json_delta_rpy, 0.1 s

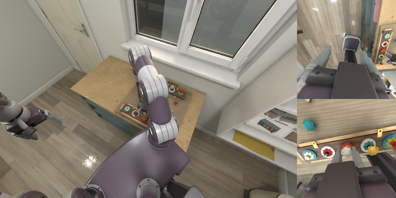R 290 -287 101, 0 -1 -100, -95 -31 0, 34. L 415 177 412, 0 0 -100, 0 -100 0, 94. Base. Head -43 57. Camera -6 -48 902, 40 -37 -84, -68 -73 0

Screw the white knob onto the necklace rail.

{"right": {"position": {"x": -1.3, "y": 4.0, "z": -0.8}, "grip": 0.28}, "left": {"position": {"x": 0.0, "y": 0.4, "z": -0.1}}}
